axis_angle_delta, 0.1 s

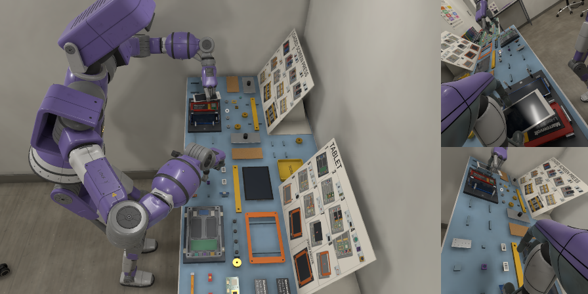R 417 -110 122, -1 0 -100, 49 87 0, 36, tips 15 11 112, 15 82 114, 6 43 74, -10 40 66. L 398 357 71, -4 -5 -100, -14 99 -5, 31, tips 16 -16 109, 16 -78 110, 6 -45 63, -10 -43 56. Base. Camera 429 -907 1112, 2 68 -74, 100 -2 0

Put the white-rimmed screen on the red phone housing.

right position: 0.0 0.0 0.0; thumb: 0.0 0.0 0.0; index: -0.1 0.0 -0.1; middle: 0.0 0.0 0.0; ring: 0.0 0.0 -0.1
left position: -1.2 -0.2 -1.8; rotation: -0.07 0.07 -0.99 7.0; gripper: 1.5; thumb: 0.0 -0.9 -0.2; index: 0.1 0.9 -0.2; middle: 0.0 0.0 0.0; ring: 0.0 0.0 0.0
